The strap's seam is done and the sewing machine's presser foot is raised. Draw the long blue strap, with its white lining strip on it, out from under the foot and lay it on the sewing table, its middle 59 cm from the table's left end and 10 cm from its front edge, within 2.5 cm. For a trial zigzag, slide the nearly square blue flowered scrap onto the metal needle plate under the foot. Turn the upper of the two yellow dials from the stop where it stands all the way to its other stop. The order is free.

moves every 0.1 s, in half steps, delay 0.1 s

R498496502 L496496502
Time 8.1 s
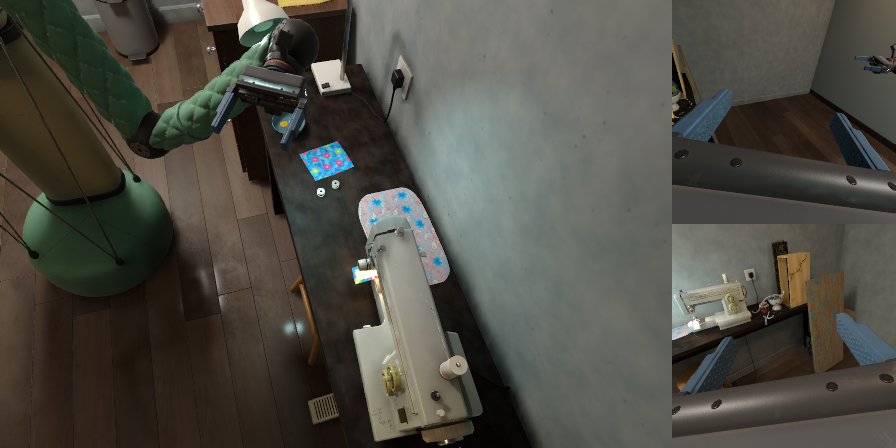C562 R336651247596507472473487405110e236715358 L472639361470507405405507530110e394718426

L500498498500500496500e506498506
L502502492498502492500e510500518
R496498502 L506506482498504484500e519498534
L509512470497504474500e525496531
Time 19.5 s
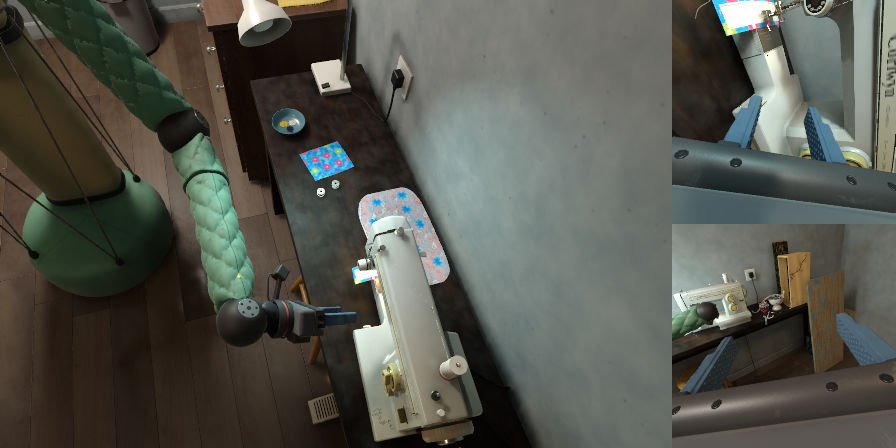C562 R336651247596507472473487405110e236716358 L518712312588543518547420462048e421700417

L488534570466488491500
L490536570468488489500
L490536568468490487500
L492534562472492485500
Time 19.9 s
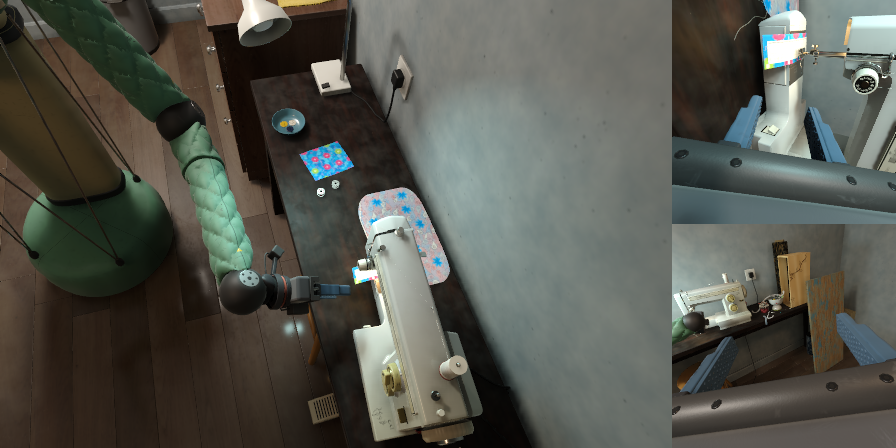C562 R336651247596507472473487405110e236715358 L516719325589543516545412484048e415708431

L493528552478492485500
L495520538484494486500
L497510524488498490500
L496504514
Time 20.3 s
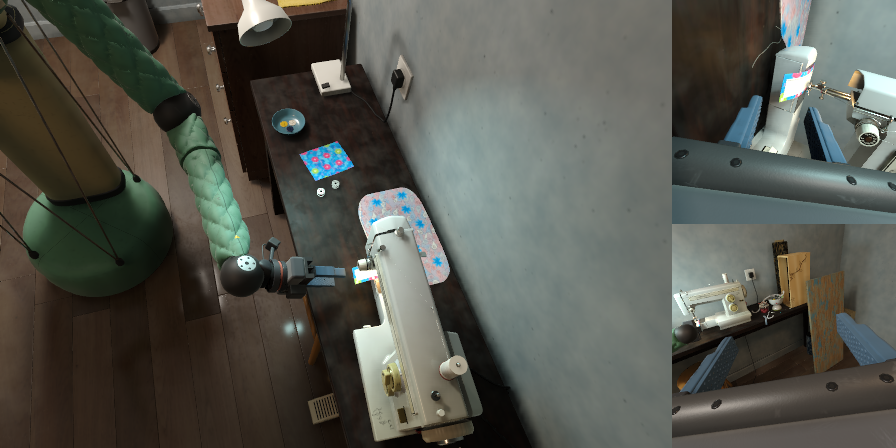C562 R336651247596507472473487405110e236715358 L515726336593535513535406503048e409713442

hold
hold
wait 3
L496492500
hold
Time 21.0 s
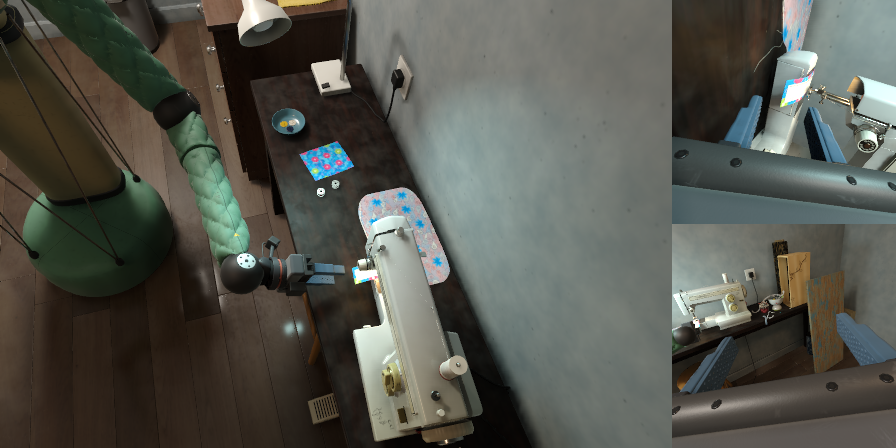C562 R336651247596507472473487405110e236715358 L515727337593534513534406505048e409713444

hold
hold
L512496506500498500500
L530498507
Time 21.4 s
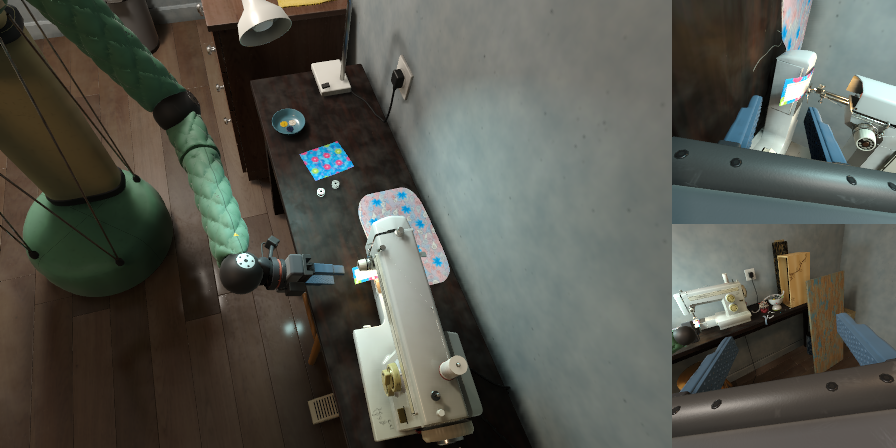C562 R336651247596507472473487405110e236715358 L515727337593534513534406505048e409713444

L544500509500496500500
L550502511
L548502511500498500500
L536500509500498500500
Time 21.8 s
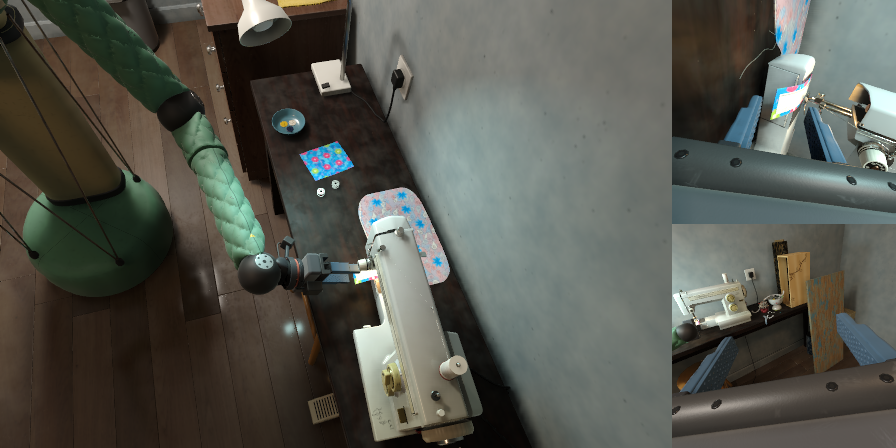C562 R336652247596507472473487405110e236715358 L525728339593534515534406505048e412711442

L518496506
hold
hold
L498496502500500498460
L498496502500500498460
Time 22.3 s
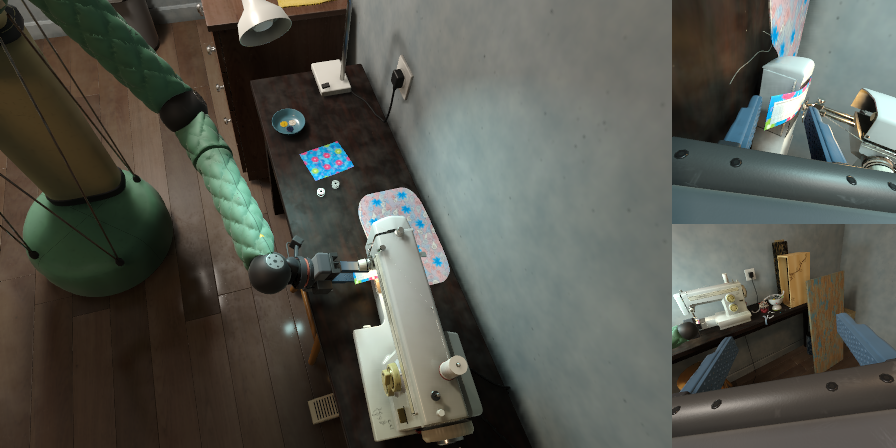C562 R336651247596507472473487405110e236715358 L528728340593535516534406505048e414710441

L498496500500500500460
L498494500500500500460
L498494502500500500477
L498496502
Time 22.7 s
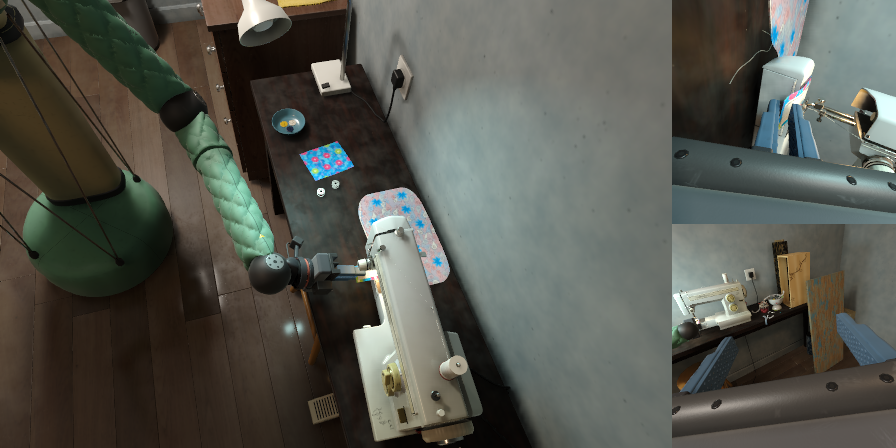C562 R336651247596507472473487405110e236715358 L529728340593534516534406505007e414710441

hold
hold
L490494500
L480492499
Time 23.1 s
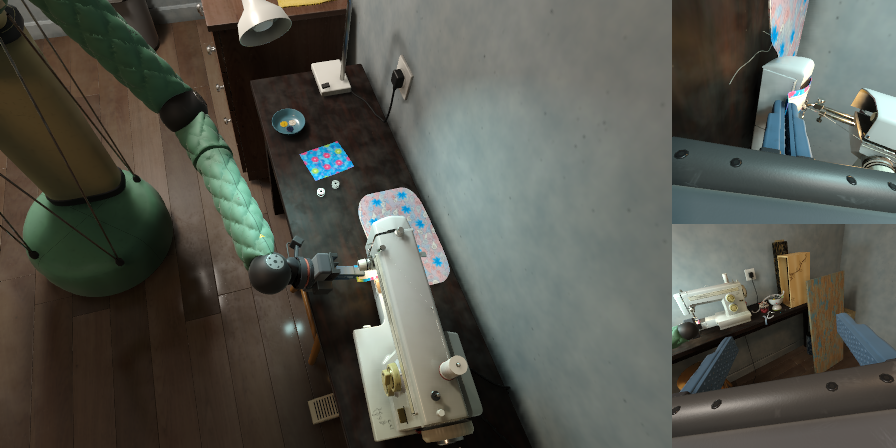C562 R336651247596507472473487405110e236715358 L529728340593534516534406505002e414710441

L462490495
L444488493
L430486490
L424482490500500502500
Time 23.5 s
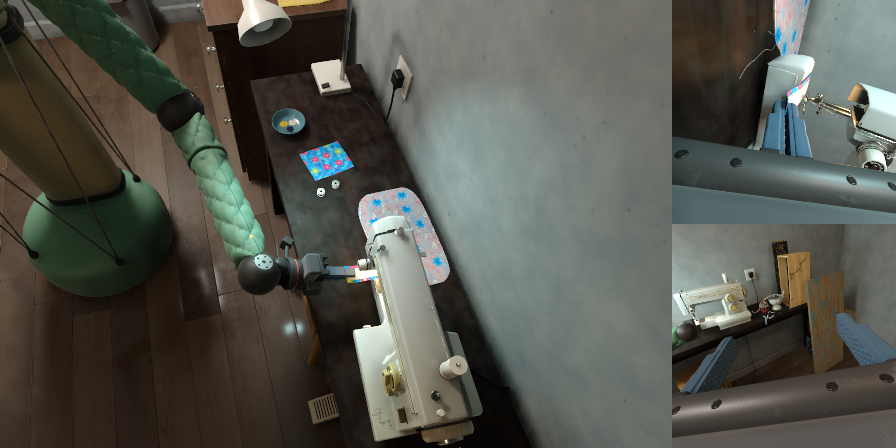C562 R336651247596507472473487405110e236715358 L521727338593534515534406505002e411712442

L418476490498500504500e470514495
L412466490498498508500e470514491
L422448500498498512500
L438432516498496516500
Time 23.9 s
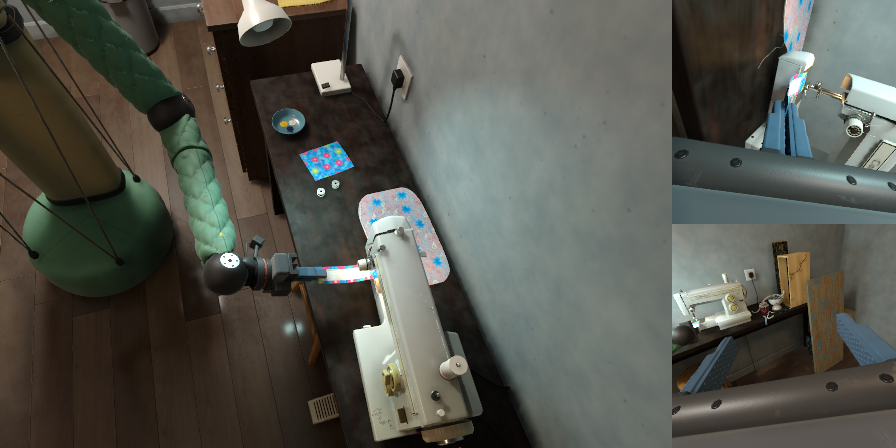C562 R336651247596507472473487405110e236715358 L505723336591538515537407506002e404715443

L465424529498494514500
L487428536498494512500
L499442534498496510500
L501458524498496506500
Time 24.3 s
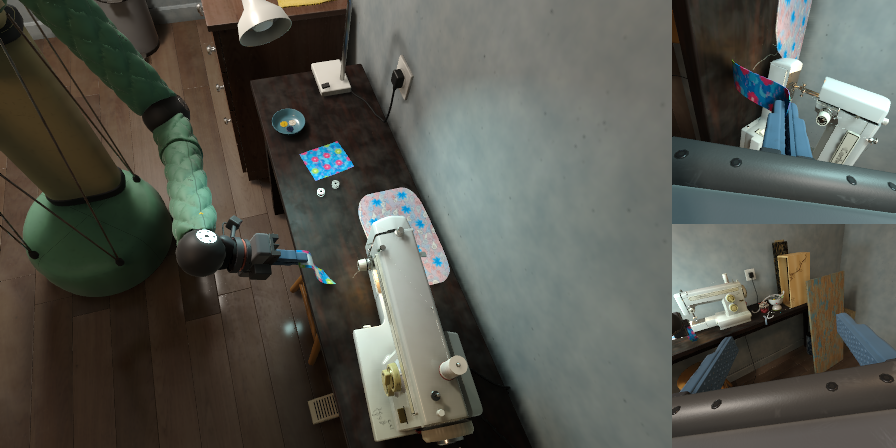C562 R336651247596507472473487405110e236715358 L496708341587547517546412509002e402717444

L500474514
L498486506
L498494504500500500500
hold
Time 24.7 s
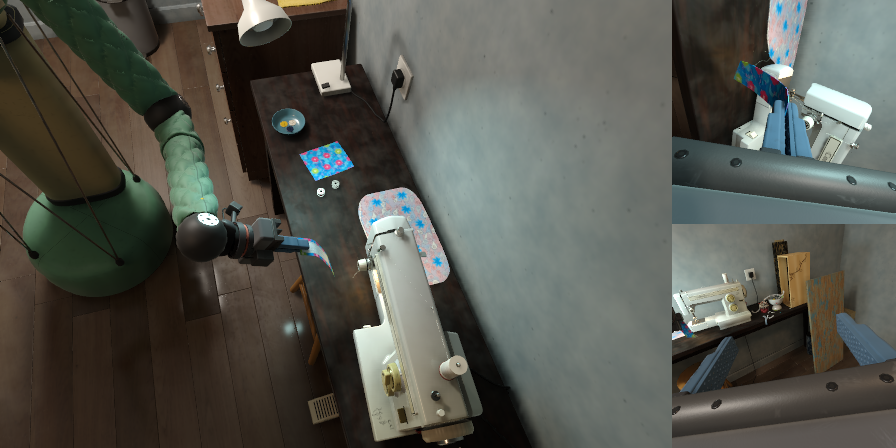C562 R336651247596507472473487405110e236715358 L496703344585550518549413510002e402717444

hold
hold
hold
hold
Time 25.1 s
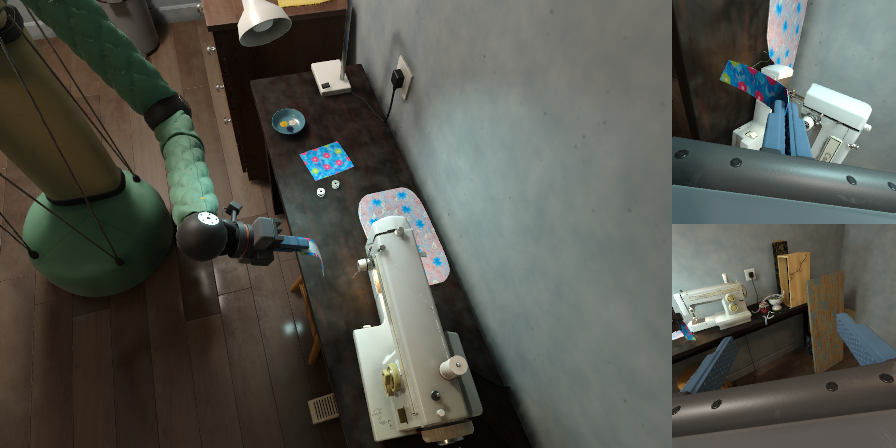C562 R336651247596507472473487405110e236715358 L496703344585550518549413510002e402717444

L508494512500498500500
L523494525500494502500
L541496547498488502500
L556496565498484502500
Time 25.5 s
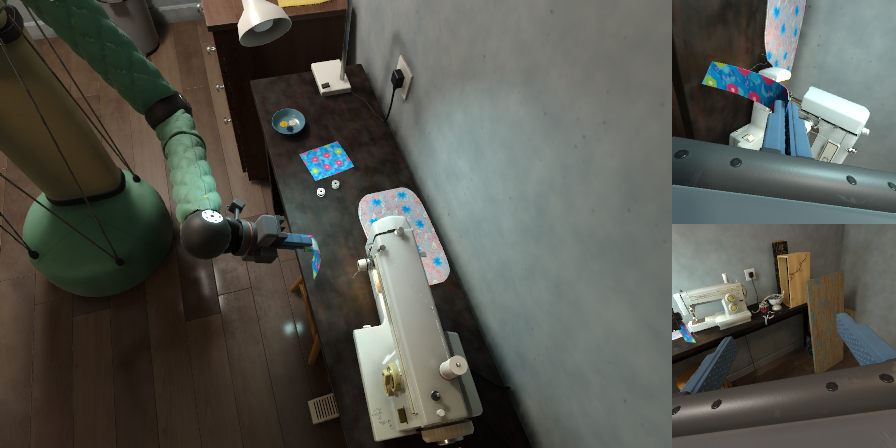C562 R336651247596507472473487405110e236715358 L498703346584550519549413511002e403716445

L568496576498482504500
L574496580498480504500
L574496582498480504500
L568502580500480504500e530484507
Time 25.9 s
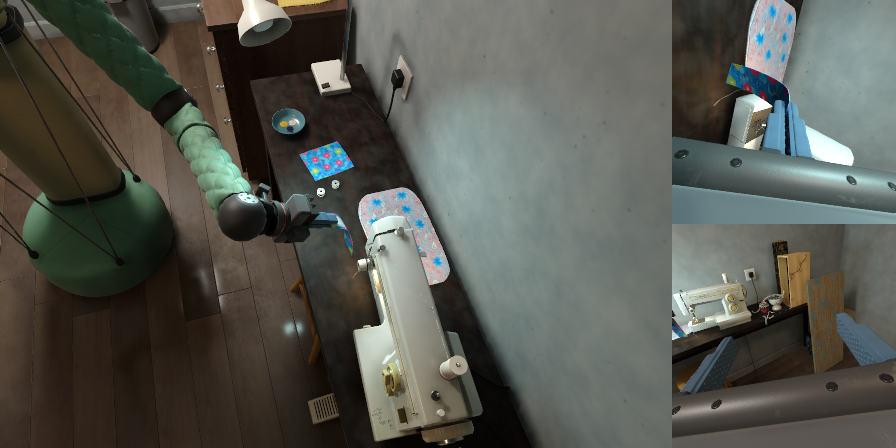C562 R336651247596507472473487405110e236715358 L513703361580553529549415519002e407715448

L531528549500486502500e510494504
L492556514500492500500
L468568493
R496498500 L458566485
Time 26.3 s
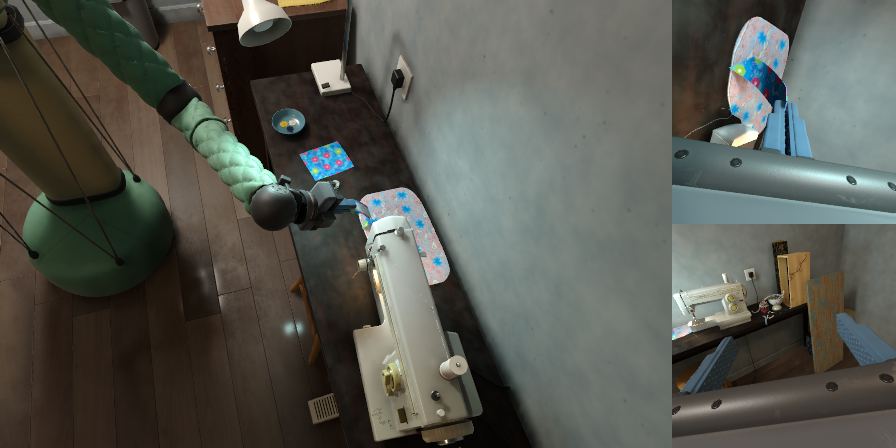C562 R336651247596507472473487405110e236715358 L521710372575554538549416524002e408714450

L456558481
L455556479
L458552481
L458550481
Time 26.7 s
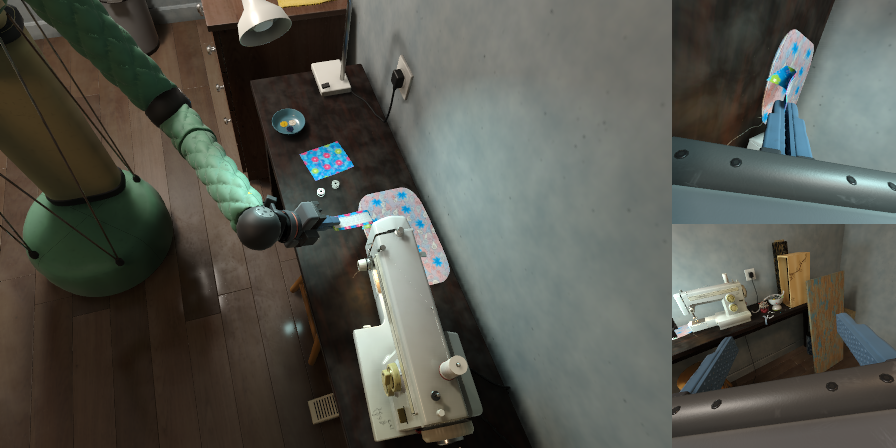C562 R336651247596507472473487405110e236715358 L512723368575554538548416524002e400718450

R498496502 L458546481
L462542483
L468534487
L476526491498500500513
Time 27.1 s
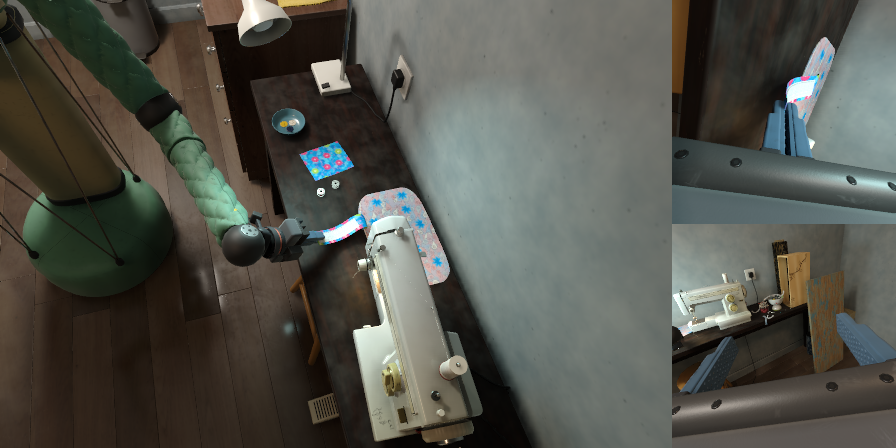C562 R336651247596507472473487405110e236715358 L504734364575554538548416524002e394720448

L486514494
hold
hold
hold
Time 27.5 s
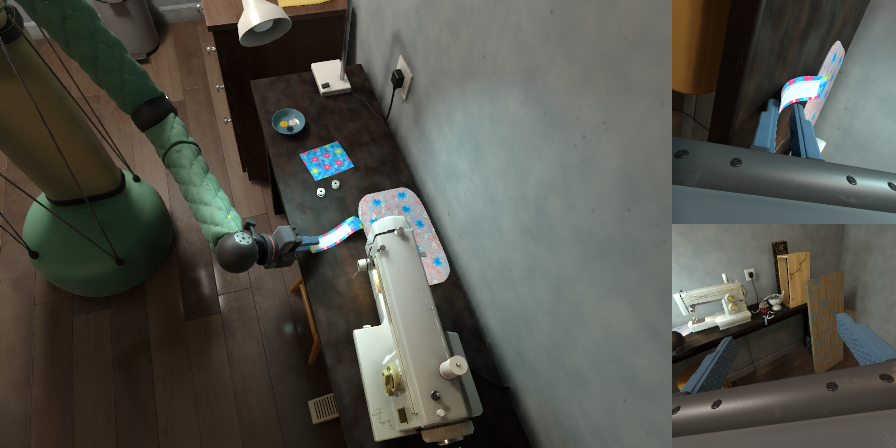C562 R336651247596507472473487405110e236715358 L501738362575554538548416525015e392721448

hold
hold
L484492496
L472488489
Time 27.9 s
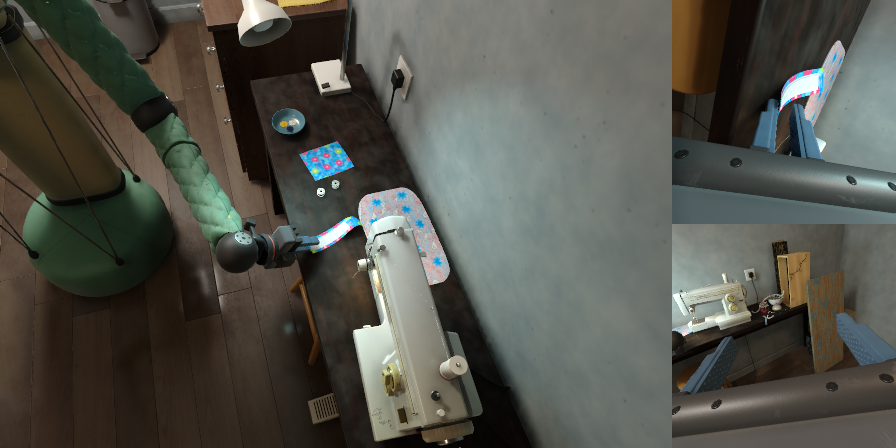C562 R336651247596507472473487405110e236715358 L501738362575554538549416525015e392721448

L458480481
L449470479502500500500
L444452483504502502500
L452440493508506506503e502500496
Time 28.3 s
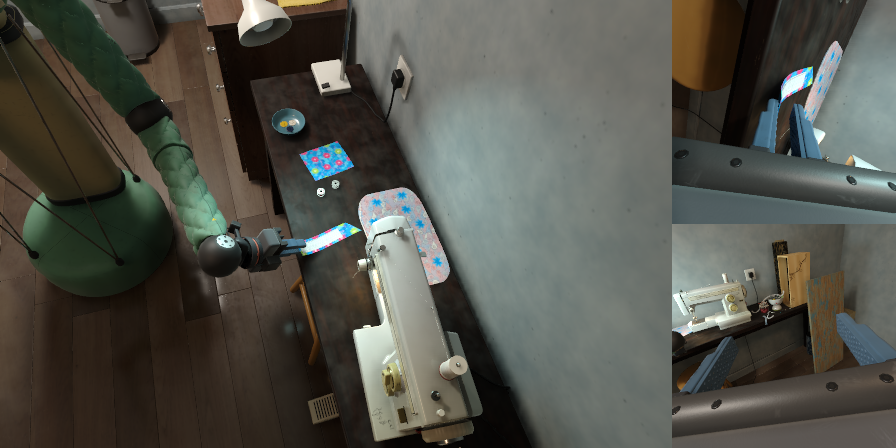C562 R336651247596507472473487405110e236715358 L492734358575554538549416524015e388722446

L472456519516512510500e517496522
L495482544522518513500
L505496556524522515500
L505496556524522515500
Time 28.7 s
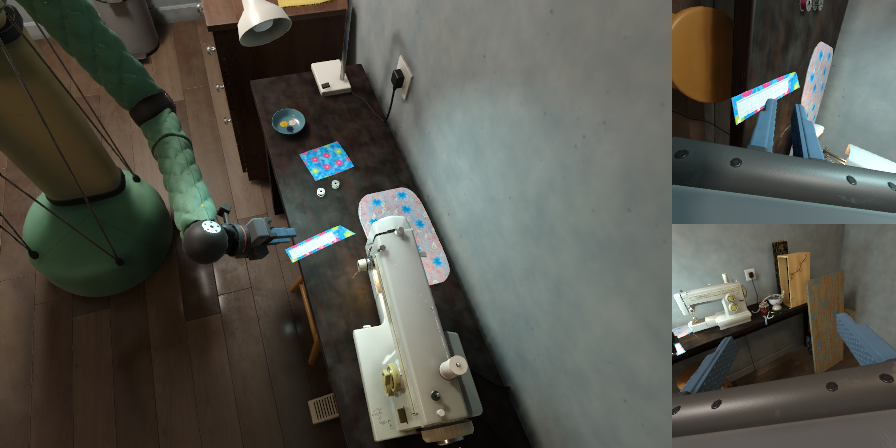C562 R336651247596507472473487405110e236715358 L487727363574556537557418508018e390722452

L503496556526522515500
L503496554526522515504
L505496556526522515500
L505496554524522515506
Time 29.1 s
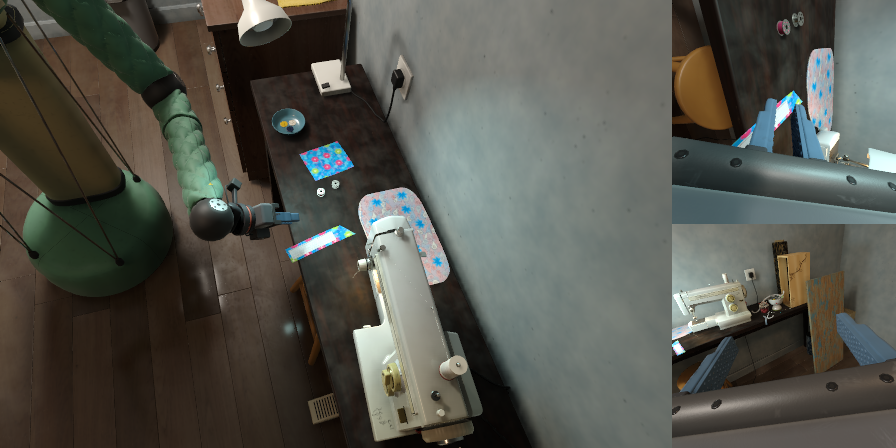C562 R336651247596507472473487405110e236715358 L488727375574558535566427482021e395720466

L505498554524522515500
L503498556524522515500
L503496554524520515500
L503496554524520515503
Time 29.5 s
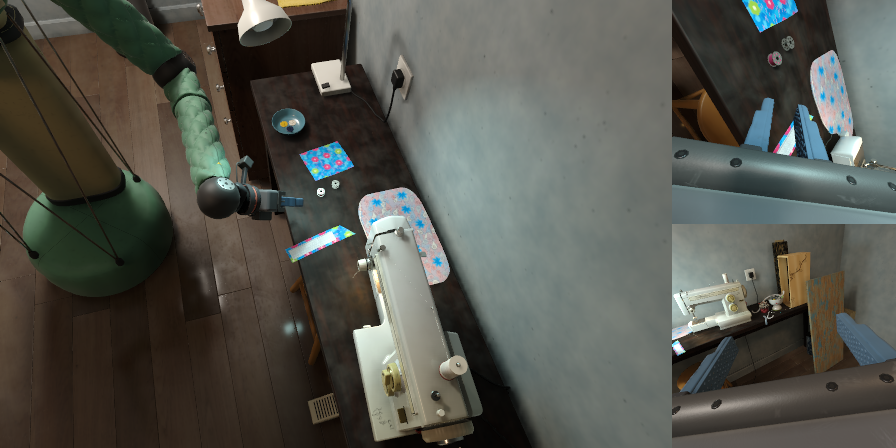C562 R336651247596507472473487405110e236715358 L489727386573560534568440459024e400715481

L505496554524522515500
L505496556526522515500
L503496556526522515500
L503498556524522515503
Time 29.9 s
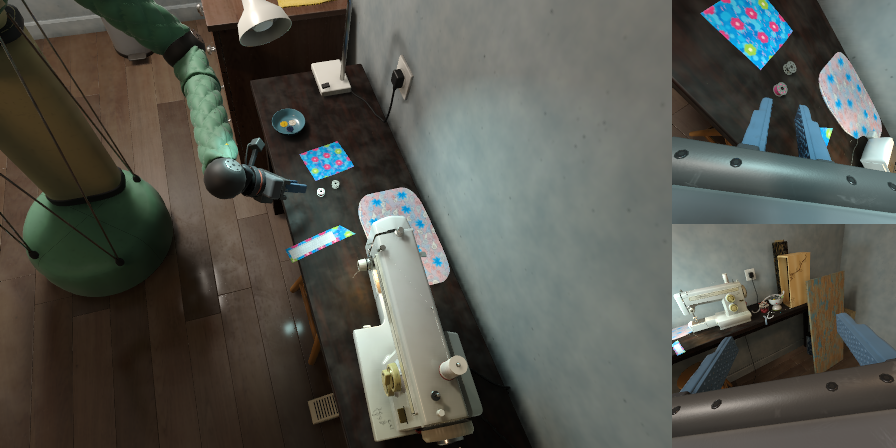C562 R336651247596507472473487405110e236715358 L491727398571562534566457438027e406708495

L503496556524522515500
L503496556524522515500
L503496554524522515500
L503496554524520515500
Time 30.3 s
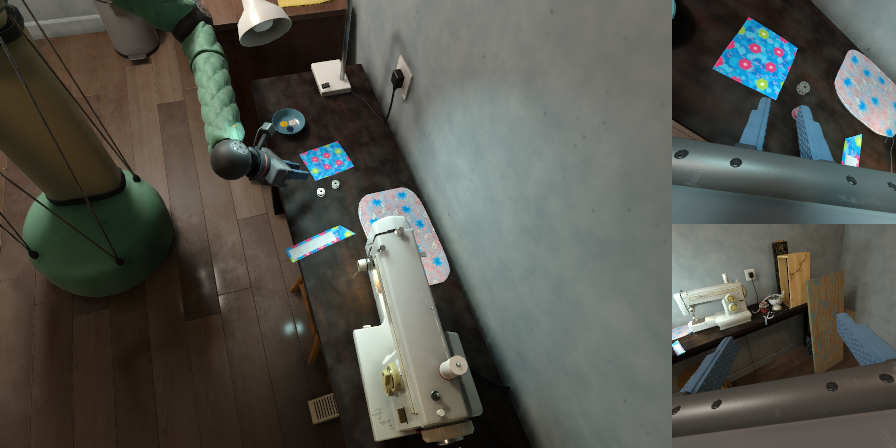C562 R336651247596507472473487405110e236715358 L492727409570564533558478422030e411698508

L503496550522518513500
L503498544520518511503
L503496534516514510500
L501494522510508506500
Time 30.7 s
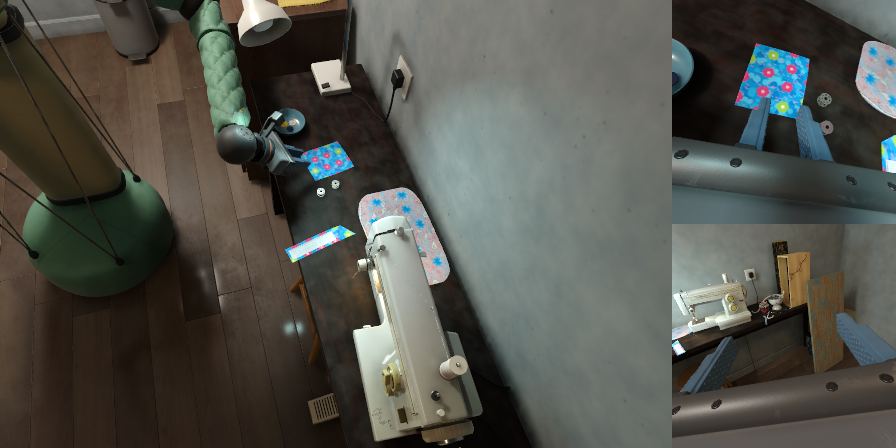C562 R336651247596507472473487405110e236715358 L493728419568565534547496412030e416688520

L498496512
hold
L498496502500500500500
hold
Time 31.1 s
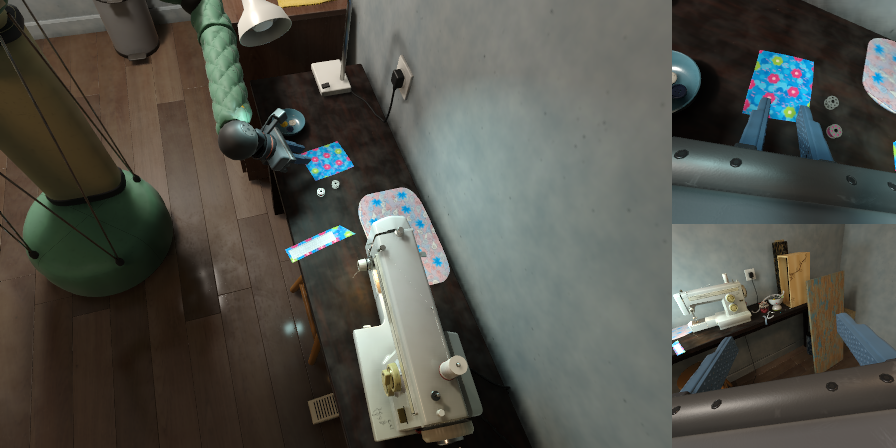C562 R336651247596507472473487405110e236715358 L493727421568565534545500411033e417685522

hold
hold
L502508504
L508518508
L514532512
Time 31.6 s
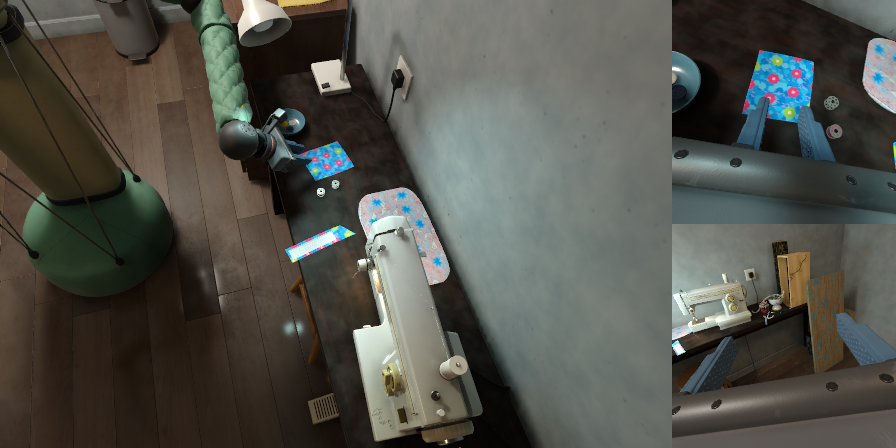C562 R336651247596507472473487405110e236715358 L493727421568565534545500411033e417685522

L518540514
L518542512500498500500
L514536510
L508528508
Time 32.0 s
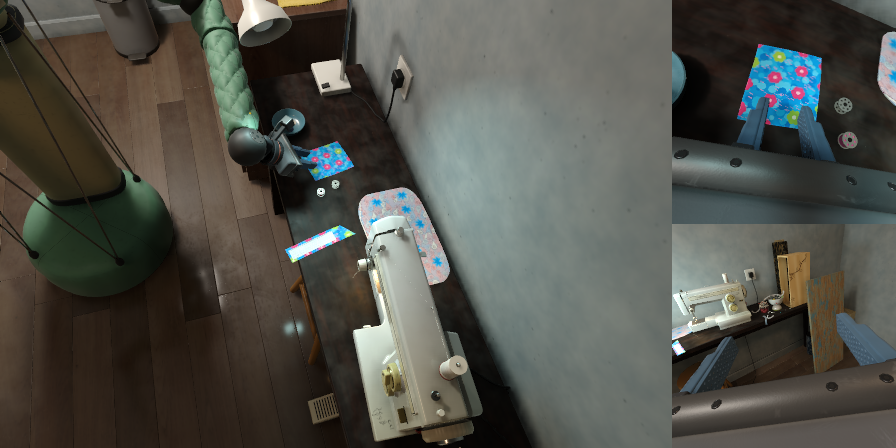C562 R336651247596507472473487405110e236715358 L498737424567565535546500411033e416686522

L504518504
L502508502
L500502502500502500497
hold
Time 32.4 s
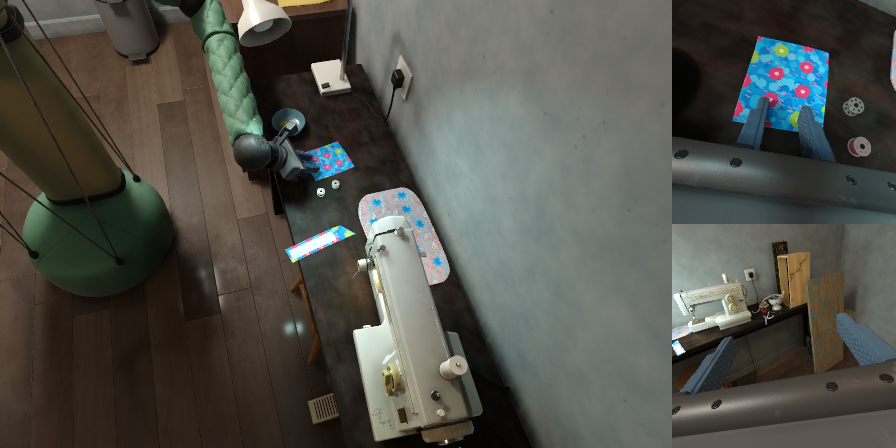C562 R336651247596507472473487405110e236715358 L499741425567565535546500411033e416687521

L498502502500500500490
L498502502500500502490
L498502502498500502490
L498502502498500500490
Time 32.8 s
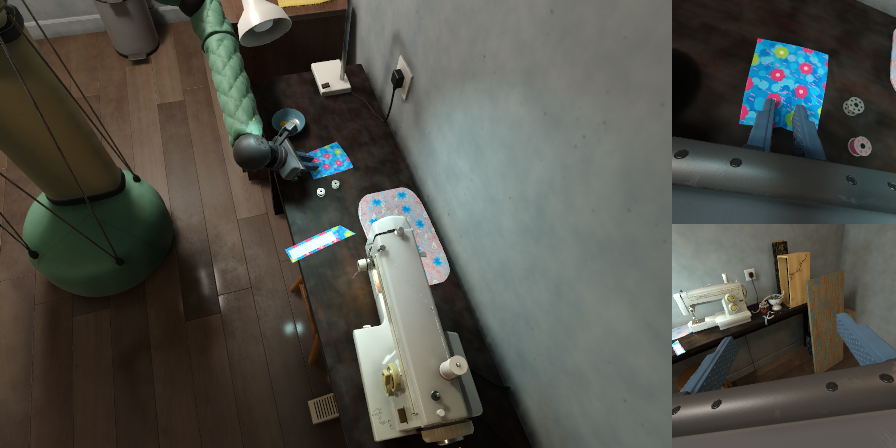C562 R336651247596507472473487405110e236715358 L499741425568565535546501411021e416687521

L498502502500500500493
L498502502500500502495
hold
hold
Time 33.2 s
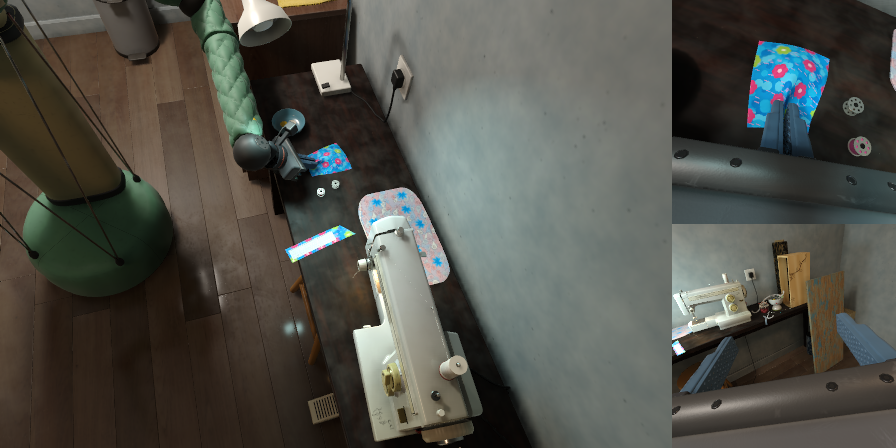C562 R336651247596507472473487405110e236715358 L499741425568564535546500411004e416687521

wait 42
L498494500
L496480500
L494454498500500500495
L492428498
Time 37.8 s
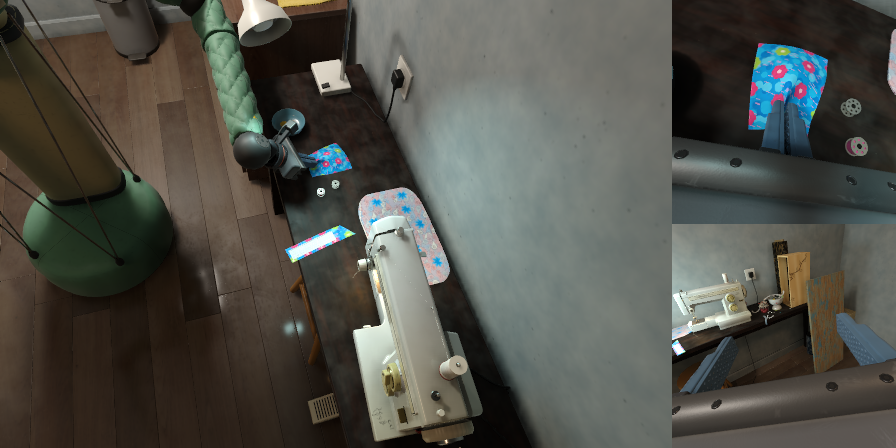C562 R336651247596507472473487405110e236715358 L499739424567565535546501411003e416686522

L490412490
L491408474500502498500e526490483
L497422446500506498500
L504446418500510498500
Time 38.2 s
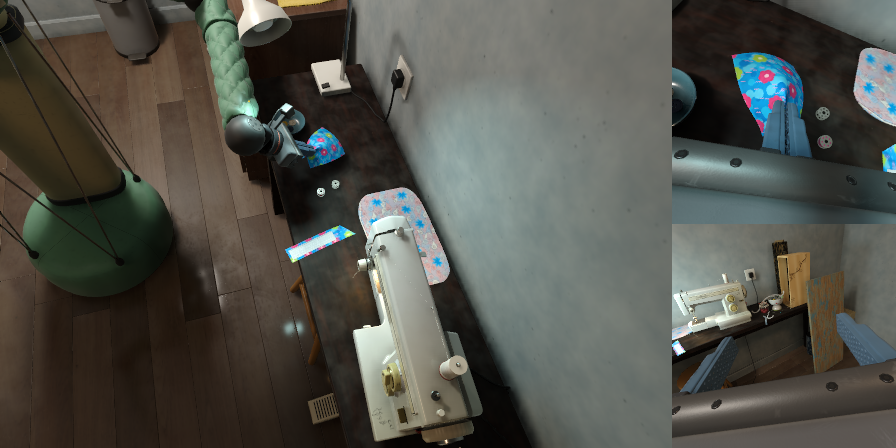C562 R336651247596507472473487405110e236715358 L498721420568565534544500410002e420683522

L507468398502512498500
L509478386502514498500
R496498502 L509484388500516498500e544510409
L507484388498516498500
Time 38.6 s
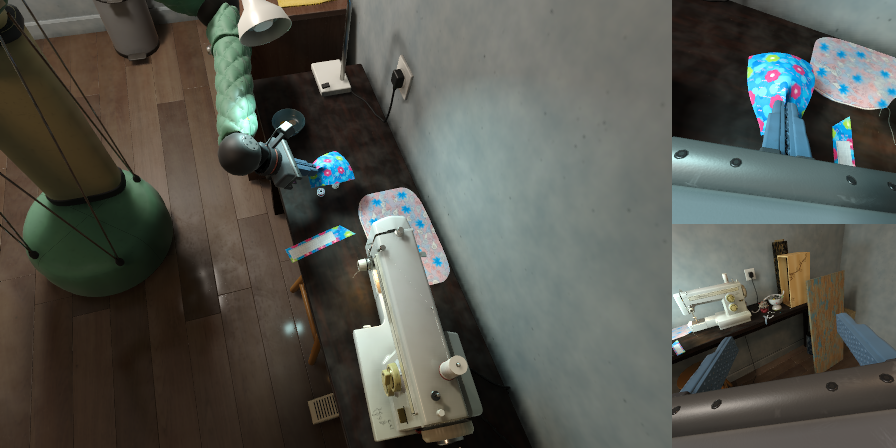C562 R336652247596507472473487405110e236715358 L500715398572563529536501407002e431683508

L505486388498516496500
R496496502 L507484384500516496500
L507486390500514498500e526512403
L507488398500514498500e516514410
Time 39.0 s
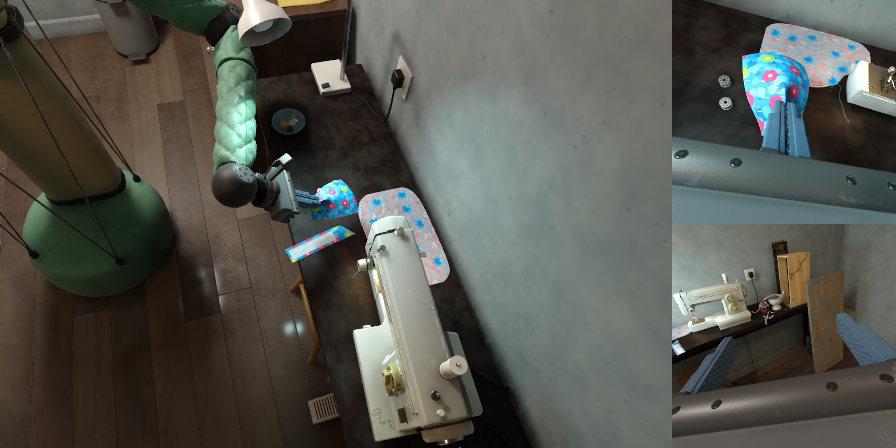C562 R336651247596507471473487405110e236715358 L502713373576562521526501403002e439684489

L504490418500512498500
L503490442500508498500
R496496504 L499494470498506500500
L498494488
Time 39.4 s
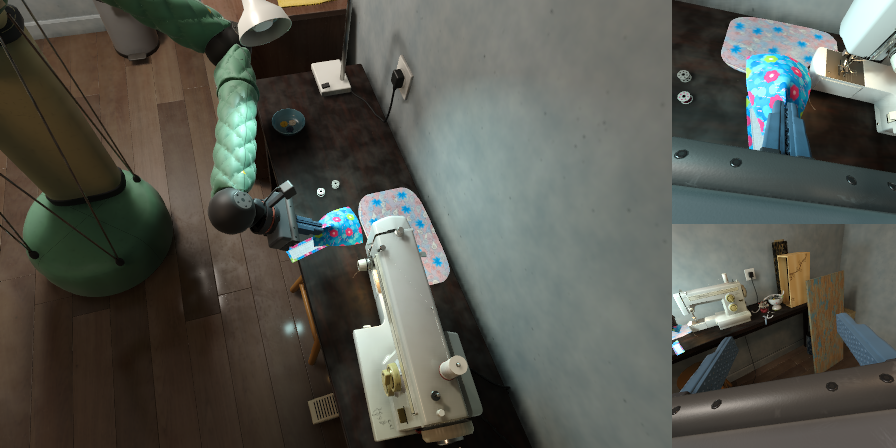C562 R336652247596507472473487405110e236715358 L503712357578561516520501402002e442686475

L498496500
hold
hold
hold
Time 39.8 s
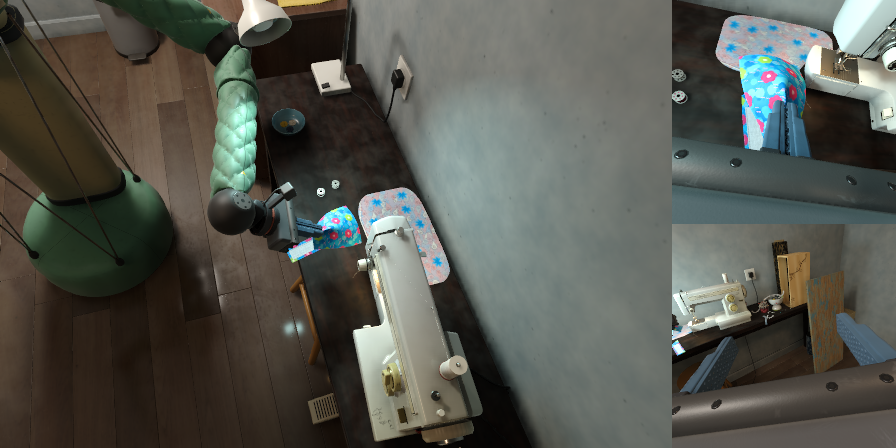C562 R336651247596507471473487405110e236715358 L503711357578561515518500402002e442686473

hold
hold
L498496504
hold
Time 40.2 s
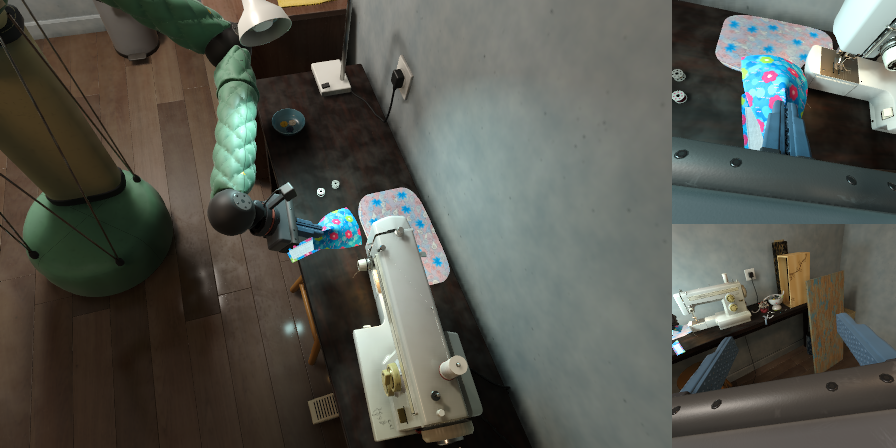C562 R336651247596507472473487405110e236715358 L503712357578561515518500402002e442686473

hold
hold
hold
hold
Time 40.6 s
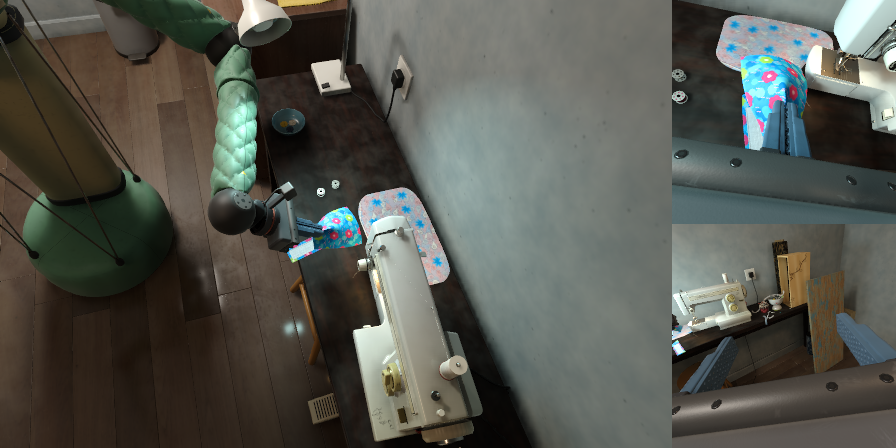C562 R336652247596507472473487405110e236715358 L504712357578561515519500402002e442686474

hold
L500496502
L512498496500504498500
L526502489502510496500
L544510481502518494500
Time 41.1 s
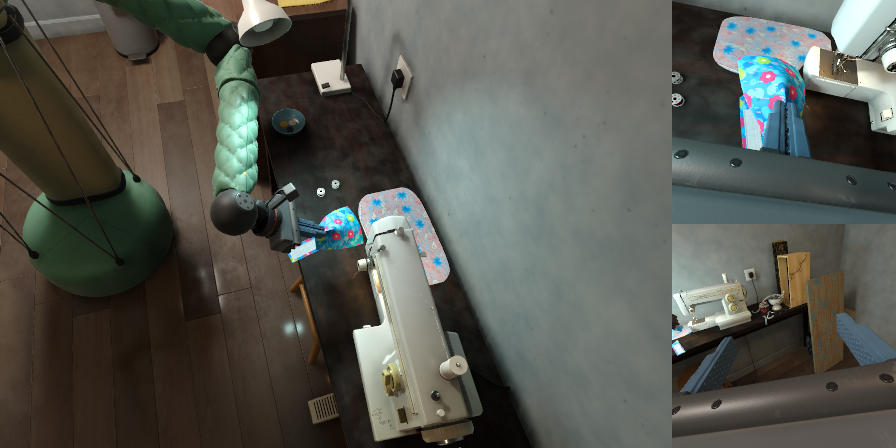C562 R336651247596507472473487405110e236715358 L506712356579560513517500401002e442686474

L553518477500520494500
L542536483500516496500
L522548491
L514542490
